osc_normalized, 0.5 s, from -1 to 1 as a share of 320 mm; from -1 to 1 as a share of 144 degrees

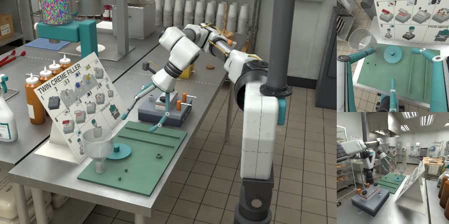R 435 -132 154, 55 17 -82, -36 -84 -41, 124, tips 0 -69 199, 59 34 200, -59 34 200. Base. Camera 101 1039 808, 16 -87 -46, -98 -20 2

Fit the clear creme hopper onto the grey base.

[0.108, 0.298, -0.003, -0.035, -0.104, 0.062, -0.42, 0.000, 0.000, 0.000, 0.000, 0.000, 0.000, 0.000, 0.000, 0.000, 0.000, 0.000, 0.000]
